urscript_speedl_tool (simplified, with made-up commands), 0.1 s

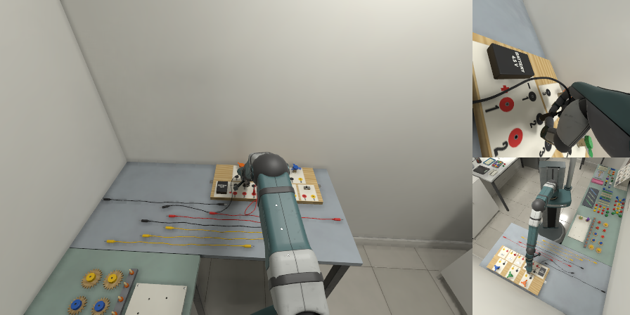R 49 833 807, 21 96 16, -39 -6 92, 0, tips 18 34 106, 19 56 108, 7 44 70. Base. Camera 873, 0 63 77, 100 0 0

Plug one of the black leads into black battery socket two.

speedl(in_tool([-0.001, 0.008, 0.011, 0.00, 0.00, 0.00]), a=5)
rq_move(255)
set_thumb([0.010, 0.051, -0.050])
set_index([0.010, -0.040, -0.050])
set_middle([0.000, 0.001, -0.017])
set_base([0.000, 0.000, 0.00])
